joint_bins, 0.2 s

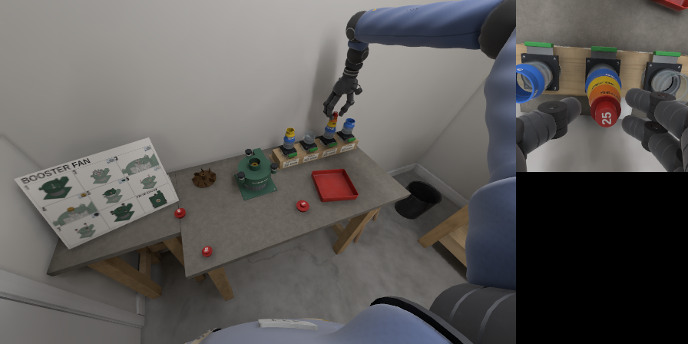R joints 112 41 -127 64 -76 25 10, 930 -535 1041, 1 3 -100, -20 98 3, 43, tips 0 -33 177, 15 33 178, -15 32 178. Torso joints 720. Base. Camera 137 -20 1536, 68 -11 -73, -16 -99 0

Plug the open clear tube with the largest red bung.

128 128 128 128 128 128 128 79 128 125 128 128 130 128 128 130 128 128 128 128 128
